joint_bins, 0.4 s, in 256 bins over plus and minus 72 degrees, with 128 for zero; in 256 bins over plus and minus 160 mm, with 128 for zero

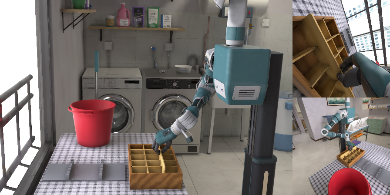R joints -17 59 -44 131 -23 -75 54, 290 -257 834, 5 -47 -88, 99 14 -2, 0, tips 17 42 122, 21 57 124, 5 55 122, -10 38 59, -21 37 55. Torso joints 804. Base. Camera 567 1438 1502, -11 -97 -23, -99 11 2

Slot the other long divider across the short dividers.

128 123 126 119 124 134 130 0 128 128 128 128 128 128 128 128 128 128 128 128 128 128 128 128 128 128 128
